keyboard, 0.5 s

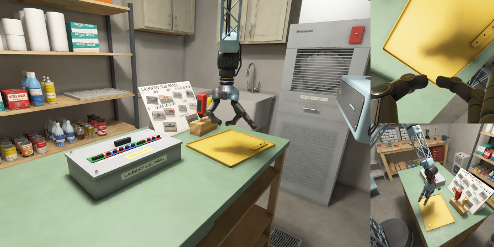R 174 287 882, -1 100 -4, 97 0 -23, 13, tips 0 -20 157, 30 123 159, 0 17 160, -30 125 157. Camera 424, 0 31 95, 100 -1 0

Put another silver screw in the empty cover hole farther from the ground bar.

> d128 f2 w43 i1 e23 l1
